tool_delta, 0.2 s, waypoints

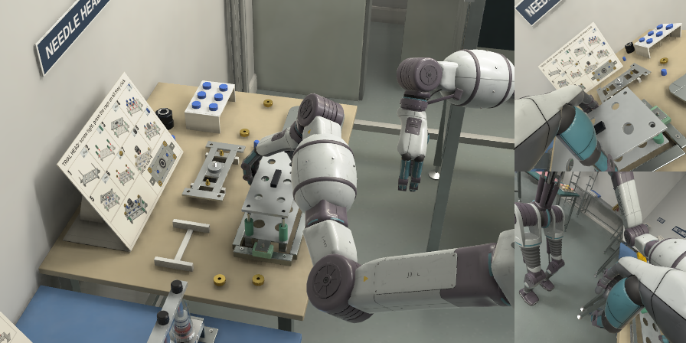R 345 1169 1375, -2 100 1, -28 1 -96, 36, tips 21 30 153, 34 86 154, 9 86 154. L 20 1213 1433, 2 100 -4, 97 -3 -25, 111, tips 22 9 153, 30 -124 155, 6 -122 155. Base. Camera 1349, -2 64 77, 100 3 0

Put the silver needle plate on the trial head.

R500500500500500500501t500500500i500500500m500500500 L500500504500500500485t500475503i500519503m500506500 B500500500
